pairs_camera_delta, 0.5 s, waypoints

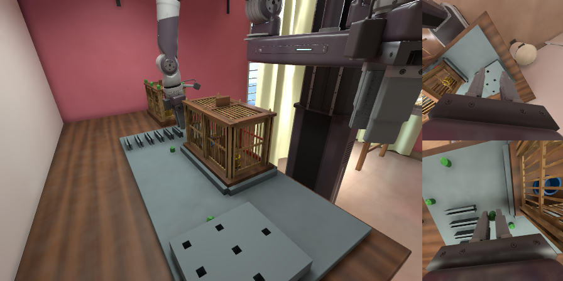R -113 -63 755, 15 86 49, 51 35 -78, 17. L 200 -18 240, 2 90 42, -25 42 -87, 34. Base. Camera 1137, -3 -90 -43

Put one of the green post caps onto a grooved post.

R: position x=+14 y=-108 z=-88 rotation rx=+0.2 ry=+0.2 rz=-0.4 grip=-17 | L: position x=+0 y=+0 z=+0 | base forward=+0 left=+0 turn_left=+0.0
